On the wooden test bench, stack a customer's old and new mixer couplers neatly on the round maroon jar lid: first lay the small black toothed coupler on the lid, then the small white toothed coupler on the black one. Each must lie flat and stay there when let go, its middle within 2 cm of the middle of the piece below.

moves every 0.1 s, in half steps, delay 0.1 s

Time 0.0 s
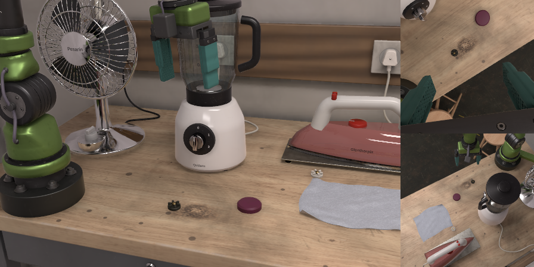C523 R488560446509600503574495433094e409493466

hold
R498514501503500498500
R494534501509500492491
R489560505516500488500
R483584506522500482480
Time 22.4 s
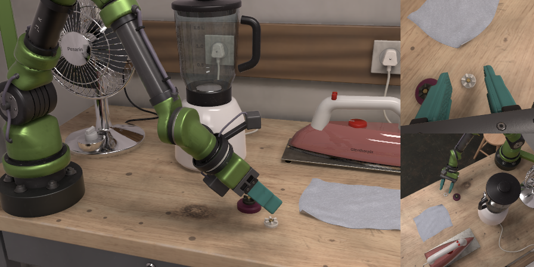C523 R522612432566573519529499404046e446506445

hold
R500500500500500500500
hold
R508512502e507508489
R519526505
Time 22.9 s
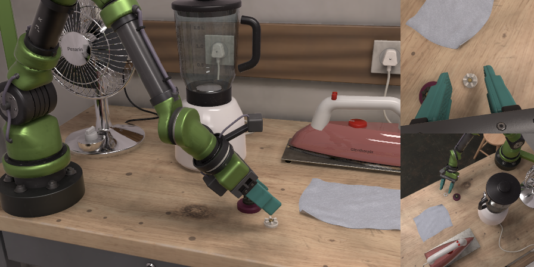C523 R522612432566573519528500404046e447507444

R519534505
R513536506
R507530503
R503522501
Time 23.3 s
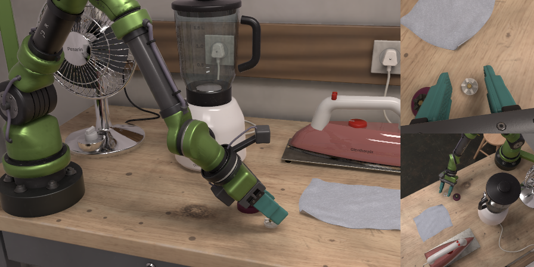C523 R526619434565573519528500404046e453511441

R500514500
hold
R500502500
hold
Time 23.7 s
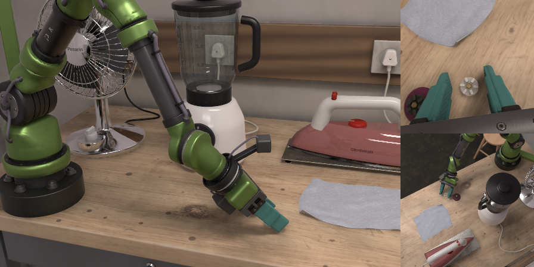C523 R526622434566573519528500404046e454512441

R500500500500500500460
R500500500500500500460
R500500500500500500460
hold
R500500500500500500465
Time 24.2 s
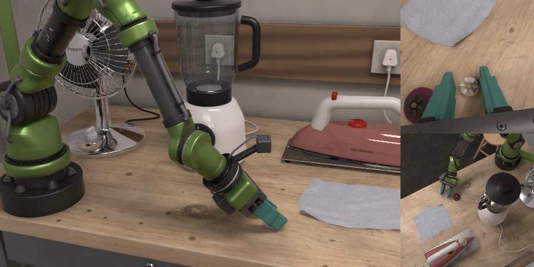C523 R526622434566573519528500404025e454513441

hold
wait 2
R498484501
R498466504500502500500
R495450515500508500500
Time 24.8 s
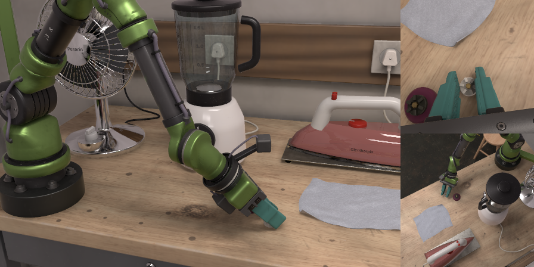C523 R526620434566573519527500404024e452510442

R490444530500512500500
R484454547500514500500
R480472556500512500500
R482488548500510500500
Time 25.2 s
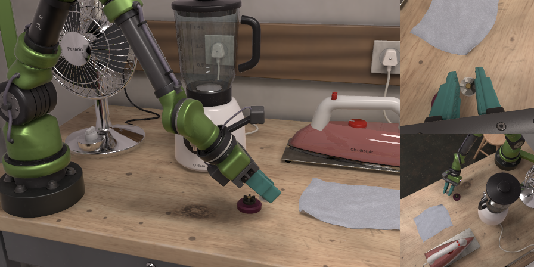C523 R523609441567573513519500402024e443502452

R488498533500508500500
R494502518
hold
hold
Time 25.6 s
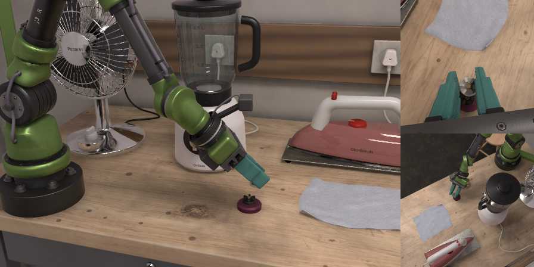C523 R521609447568573510514500401024e442501455

R489514505
R478528511
R482534509
R490532503
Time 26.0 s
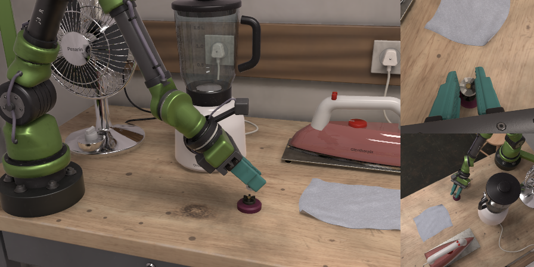C523 R518613449568573510515500401024e445503456

R496522500
R500510500500500500528
hold
hold
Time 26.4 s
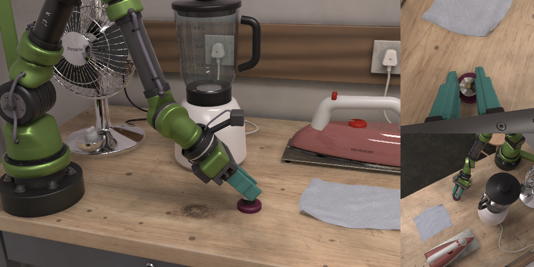C523 R517616449568573510514500401024e448504456

hold
hold
hold
hold
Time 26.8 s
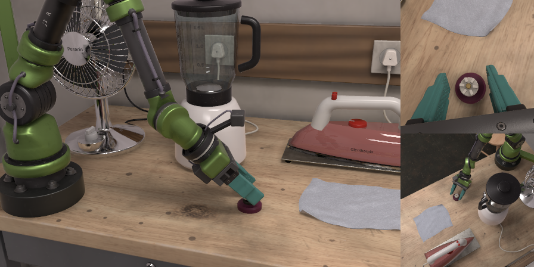C523 R518616449568573510514500401052e448504456

hold
R497480499
R496458500500500500516
R487438498
R476424496501500502539
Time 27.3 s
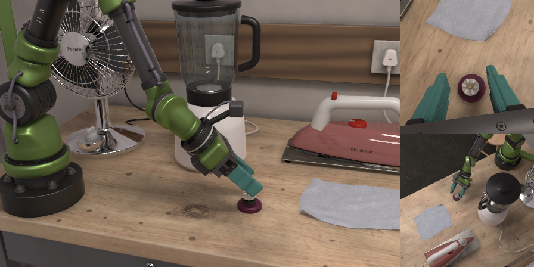C523 R516608449568573510514500401052e440500457

R464422494
R456430494500500500540
R462448495500500500540
R474466495500500500540
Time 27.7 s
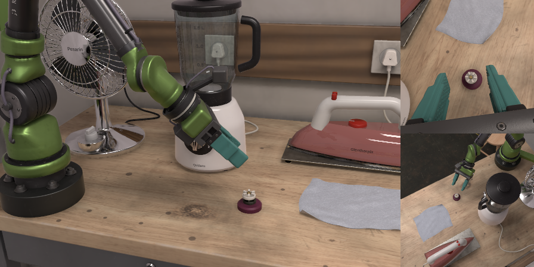C523 R508594448568573510514500401052e421494462

R486482497500500500540
R496494500500500500537
hold
hold
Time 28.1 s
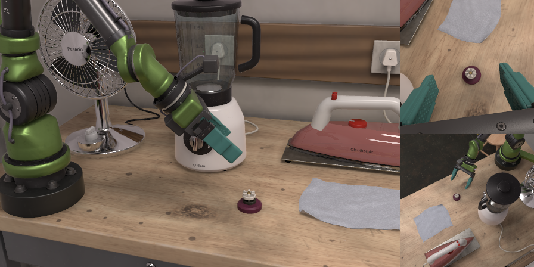C523 R506591447568573510514500401092e417493463

hold
hold
hold
hold
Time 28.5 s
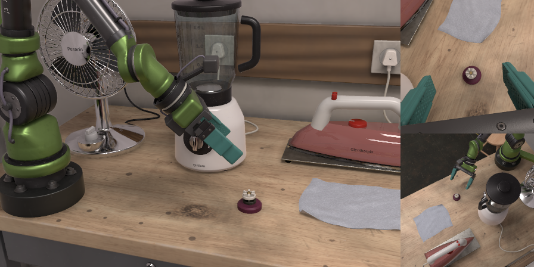C523 R506591447568573510514500401094e418493463

hold
hold
hold
hold
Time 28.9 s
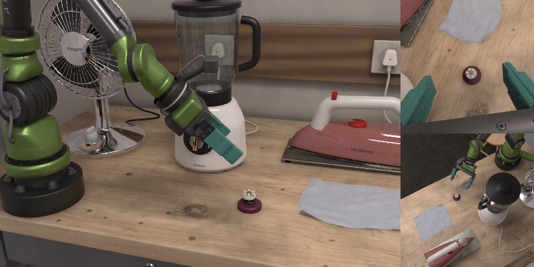C523 R506591447568573510514500401094e418493463

hold
hold
hold
hold
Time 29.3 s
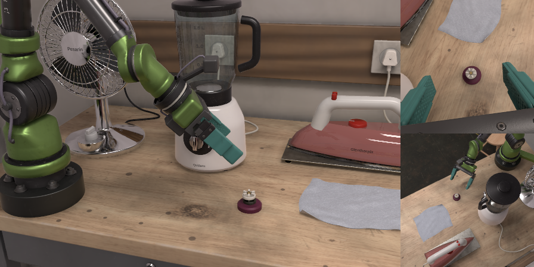C523 R506591447568573510514500401094e418493463

done
